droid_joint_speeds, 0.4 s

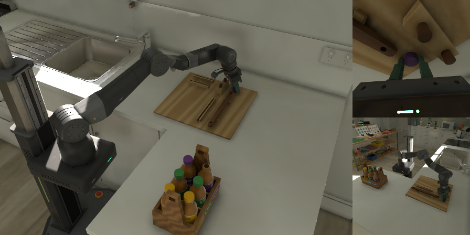R joints -58 77 15 -6 68 17, 579 671 928, 25 23 -94, -67 74 0, 32. Torso joints 476. Camera 827 -724 1924, -29 70 -65, 92 39 0

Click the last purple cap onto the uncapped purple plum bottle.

[0.03, -0.19, 0.17, 0.01, 0.01, -0.04, 0.80, 0.000]
